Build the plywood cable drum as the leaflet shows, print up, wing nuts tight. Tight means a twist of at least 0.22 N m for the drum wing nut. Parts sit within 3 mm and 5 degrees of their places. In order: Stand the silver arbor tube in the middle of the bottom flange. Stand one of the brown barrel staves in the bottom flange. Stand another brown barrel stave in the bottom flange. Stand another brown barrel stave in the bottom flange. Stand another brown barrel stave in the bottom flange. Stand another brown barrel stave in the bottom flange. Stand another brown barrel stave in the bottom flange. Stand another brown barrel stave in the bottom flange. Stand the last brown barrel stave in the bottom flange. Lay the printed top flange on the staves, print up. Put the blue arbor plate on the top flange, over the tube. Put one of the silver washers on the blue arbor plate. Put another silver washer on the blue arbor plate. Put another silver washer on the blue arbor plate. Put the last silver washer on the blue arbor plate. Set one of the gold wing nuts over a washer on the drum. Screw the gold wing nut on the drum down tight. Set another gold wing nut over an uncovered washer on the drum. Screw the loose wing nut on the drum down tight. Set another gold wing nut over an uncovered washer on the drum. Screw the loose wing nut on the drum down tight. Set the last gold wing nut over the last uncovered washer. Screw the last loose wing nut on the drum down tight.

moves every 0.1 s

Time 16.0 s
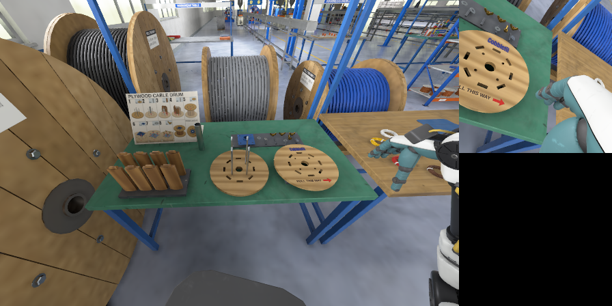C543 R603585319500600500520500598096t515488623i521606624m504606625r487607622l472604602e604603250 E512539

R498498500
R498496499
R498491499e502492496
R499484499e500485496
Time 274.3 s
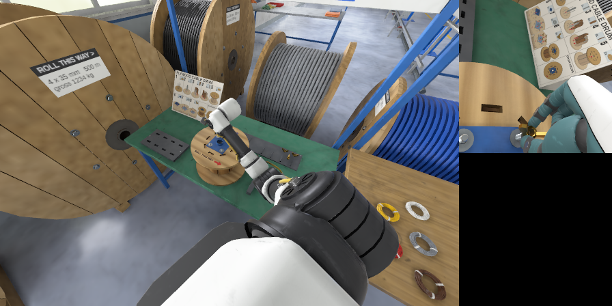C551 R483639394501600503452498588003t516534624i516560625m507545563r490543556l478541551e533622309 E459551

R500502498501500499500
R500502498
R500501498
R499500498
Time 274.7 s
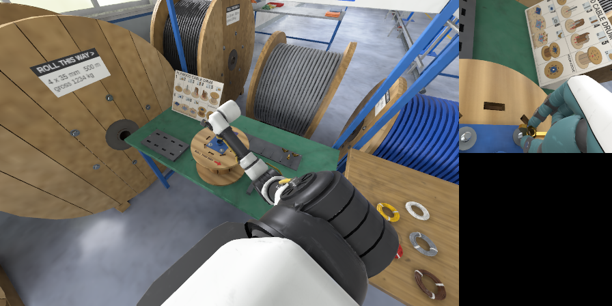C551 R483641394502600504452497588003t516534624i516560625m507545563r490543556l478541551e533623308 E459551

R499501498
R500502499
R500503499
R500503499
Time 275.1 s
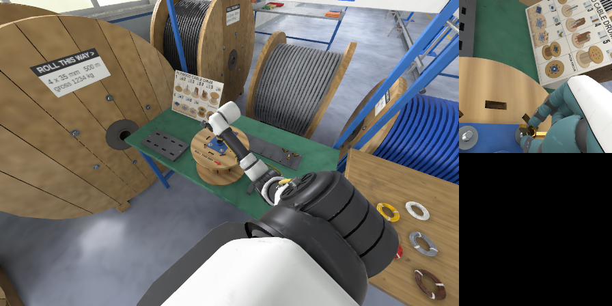C551 R483642394502600504452497588003t516534624i516560625m507545563r490543556l478541551e533623308 E459551

R499502498
R499501498
hold
hold
Rt501508498i501492498
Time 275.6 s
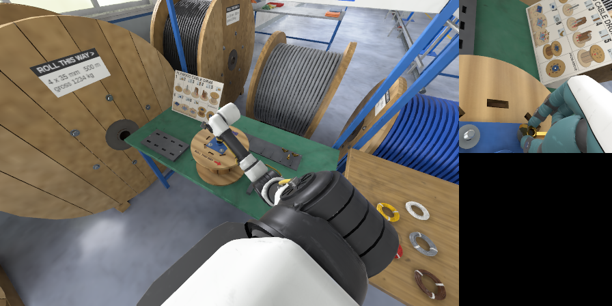C551 R483643394502600504452497588004t515534624i515561625m507545563r490543556l478541551e533624307 E459551

Rt500503499i500497499
Rt500499500i500501500
Rt500497500i500503500
Rt500495500i500505500
R500498499t501482500i500517500m500499505r500498504l500500503
Rt500480500i499518500m500499504r500499503l500499503
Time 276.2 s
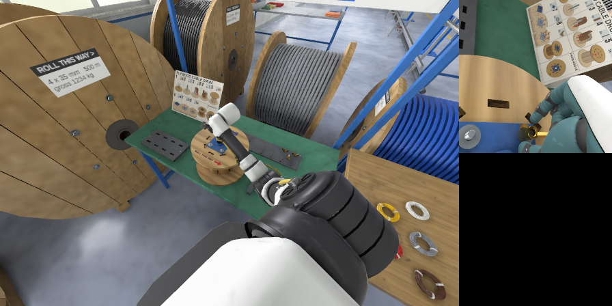C551 R483644394502600504452497588020t515523625i515572626m507544565r490542558l478541553e533624307 E459551

Rt500485500m500500506r500498507l501498506
Rt500490500i500505500m499500506r500499504
Rt500490500m499500506r500500504l500500503
Rt500489500r500500502l500500502
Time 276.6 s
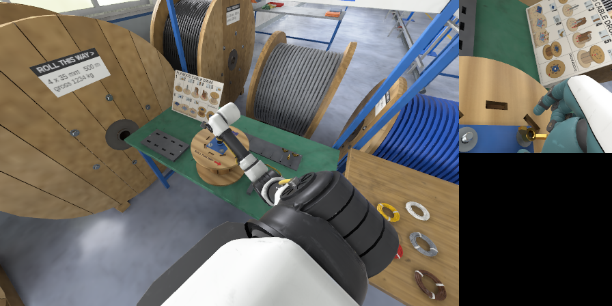C551 R483643394501600504452497588030t515518624i515581625m506544573r490541564l478540558e533624307 E459551

Rt500488500m500500502r500500502l500500502
Rt501488500
Rt501488500r500500502
Rt501488500r500499501
Rt502487500r500499501
R501497497
R501494497t502487500
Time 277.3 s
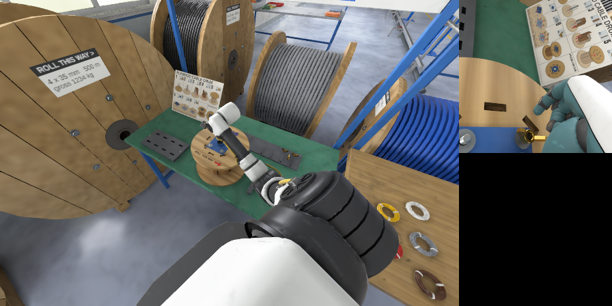C552 R483643394501600504452497588034t514514624i515581625m506544574r490540566l478539559e533624307 E459551

R500490496499501499500
R500485494493502497500
R500481492487503495500t501498500
R500484493484503494500t499507500
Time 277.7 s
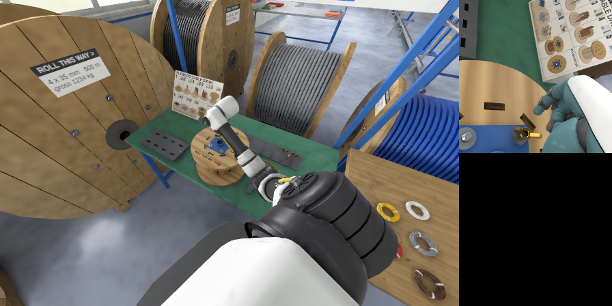C551 R483638393505600495455507589044t516503624i515581625m506544574r490540566l478539559e529621312 E459551

R500490493485502495500t499509500
R500495495490501497500
hold
R501497498
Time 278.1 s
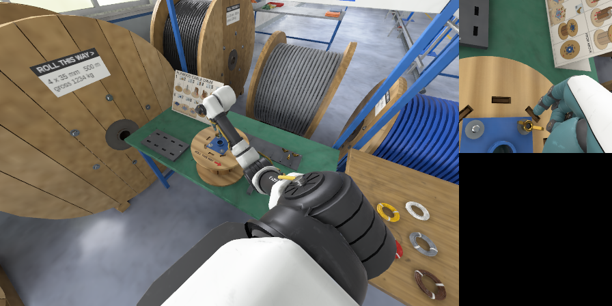C551 R483636390510597479457523587036t515511624i515581625m506544574r490540566l478539559e525617316 E459551

hold
R500498498
hold
hold
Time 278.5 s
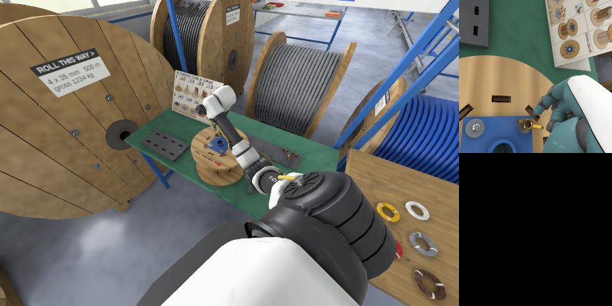C551 R483636390510597480457523587036t515512624i515581625m506544574r490540566l478539559e525617316 E459551

R500504498
R501509496
R502510496
R502505498
